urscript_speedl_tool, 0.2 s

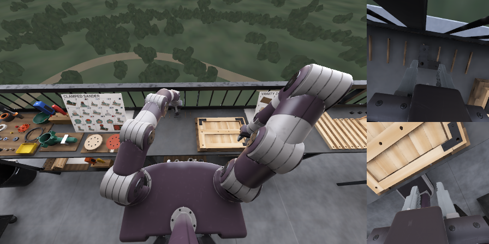R 355 675 299, 1 100 1, 95 0 -31, 34. L -59 783 610, 0 97 25, 100 0 0, 38. Base. Camera 870, 0 85 53, 100 0 0

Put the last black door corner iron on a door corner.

speedl(in_tool([0.000, 0.000, 0.000, 0.00, 0.00, 0.00]), a=5) # right
rq_move(163) # right
speedl(in_tool([0.073, -0.022, 0.024, 0.01, 0.04, -0.04]), a=5) # left
rq_move(152) # left
set_base([0.000, 0.000, 0.00])
